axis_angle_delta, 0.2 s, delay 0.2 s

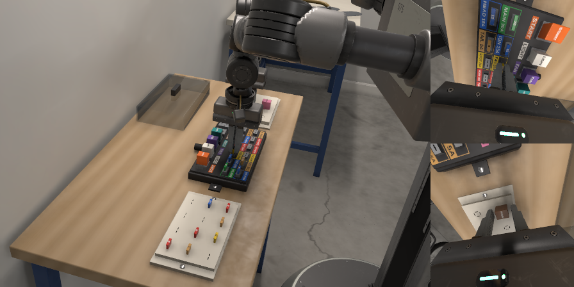R 445 -231 40, 0 0 -100, 96 -26 0, 38. L 477 10 48, 0 0 -100, 96 -26 0, 4. Camera 551 938 639, -2 -85 -53, -100 -1 7

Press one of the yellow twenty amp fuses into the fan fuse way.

right position: -0.1 0.0 -0.1; rotation: -0.43 -0.49 0.76 0.1; gripper: 0.0
left position: 0.0 0.0 0.1; gripper: 1.6
